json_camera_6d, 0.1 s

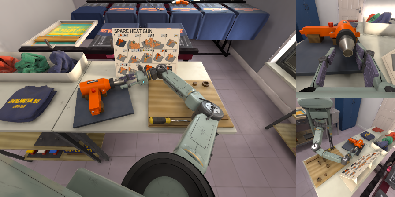R -152 -94 703, -96 29 -1, -23 -75 62, 53. Base. Head 20 50. Camera 533, 0 -64 -77
{"arm": {"position": [-0.152, -0.094, 0.703], "rotation": [-0.168, -0.597, -0.785, -0.233, -0.749, 0.620], "gripper": 0.053}, "base": [0.000, 0.000, 0.000], "head": [0.348, 0.873]}

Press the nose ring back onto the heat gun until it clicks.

{"arm": {"position": [-0.156, -0.095, 0.701], "rotation": [-0.177, -0.594, -0.785, -0.243, -0.746, 0.620], "gripper": 0.076}, "base": [0.000, 0.000, 0.000], "head": [0.349, 0.873]}
